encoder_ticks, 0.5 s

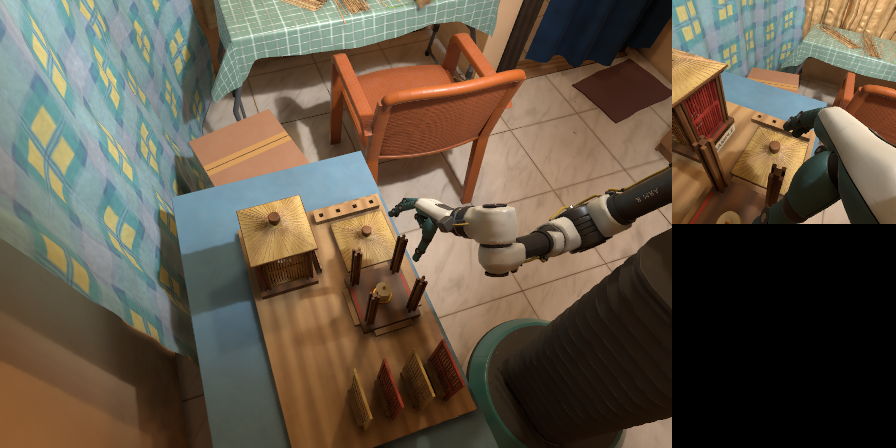R joints 13 14 104 -29 -92 96, 479 -419 227, 49 -9 -87, -8 -100 6, 96, tips 15 -12 123, 23 106 124, 6 107 125, -10 40 66, -22 39 60. Torso joints 431. Base. Camera 844 -23 1100, -23 -47 -85, -91 42 1
2197,2203,3233,1720,1004,3140,96,15,-12,123,23,106,124,6,107,125,-10,40,66,-22,39,60,431,0,0,2048

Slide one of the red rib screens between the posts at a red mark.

2236,2190,3272,1742,980,3042,59,15,13,124,23,79,125,6,85,125,-10,40,66,-21,39,60,431,0,0,2048
